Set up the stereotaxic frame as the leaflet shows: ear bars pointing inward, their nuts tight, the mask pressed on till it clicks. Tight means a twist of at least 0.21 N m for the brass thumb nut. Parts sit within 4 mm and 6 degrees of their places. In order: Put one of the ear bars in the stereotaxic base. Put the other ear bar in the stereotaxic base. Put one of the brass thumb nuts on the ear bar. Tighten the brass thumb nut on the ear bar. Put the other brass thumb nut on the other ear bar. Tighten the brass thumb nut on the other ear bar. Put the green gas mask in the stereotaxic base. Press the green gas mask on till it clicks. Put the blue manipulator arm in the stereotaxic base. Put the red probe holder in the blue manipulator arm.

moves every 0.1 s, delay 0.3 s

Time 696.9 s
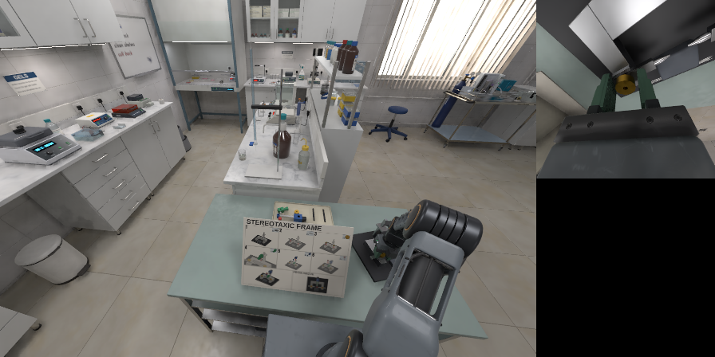C539 R624692355500600500599500490035e589579310

R500500501500442500500
R499500501500442500500
R500500500499443500500
R500500500499443499500
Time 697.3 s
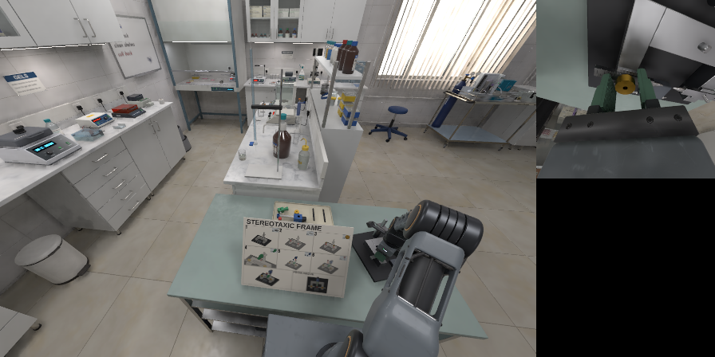C539 R625692355500600500572500570035e589579310

R500500501500442500500
R500500500500442500500
R500500500500443500500
R499500500500443500500
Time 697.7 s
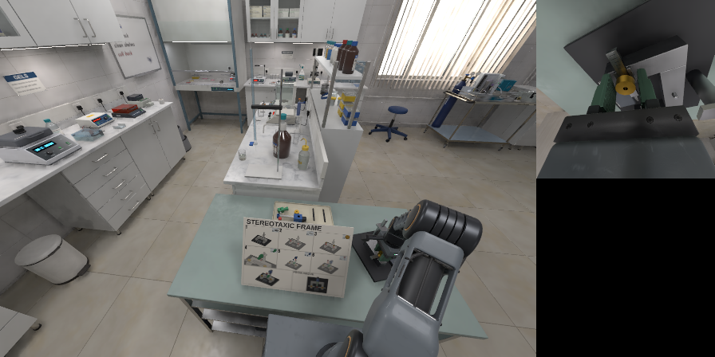C539 R624692355500600500491500600035e589579311

R499500500499442500500
R500500500499442500500
R500500500500443500500
R500500500500443500500
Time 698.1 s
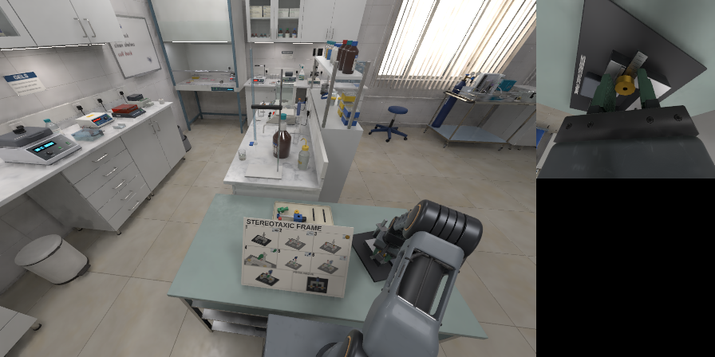C539 R624692355500600500417500556035e589579310

R500500500500442500500
R500500500500442500500
R500500499500443499500
R500500499500442499500
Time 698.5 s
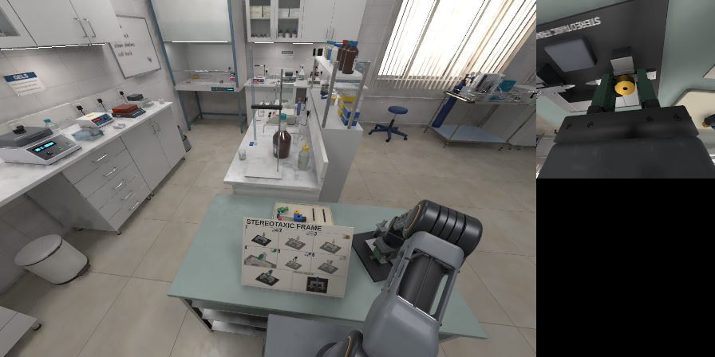C539 R624692355500600500404500471035e589579311

R500500500499442500500
R500500500499444500500
R500500500500450500500
R500499500500460500465
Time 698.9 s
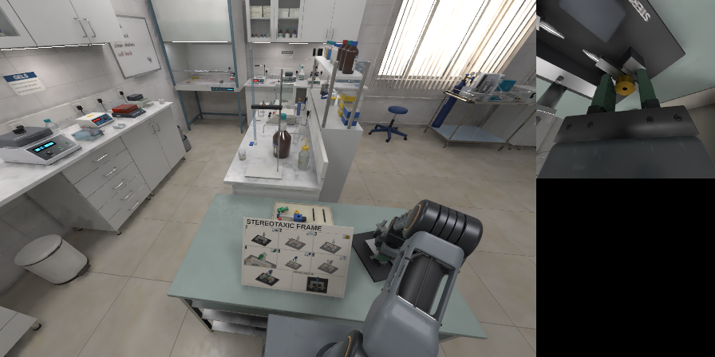C539 R624692355500600500463500407035e589578310

R500500500500478500500
R500500500500493500500
R500500500
hold
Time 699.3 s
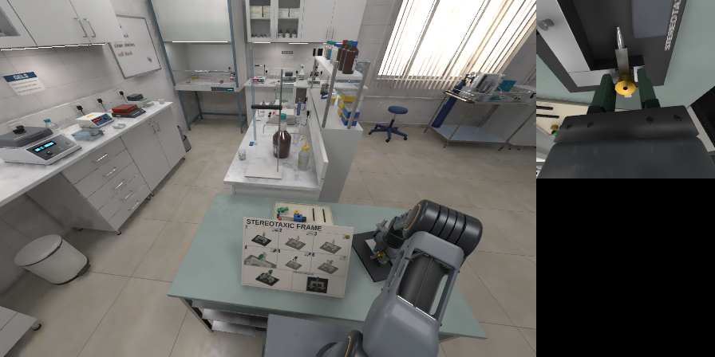C539 R624692355500600500530500404035e589579311

hold
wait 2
R500500500500517500500
R500500500500535500500
R500500500500546500500
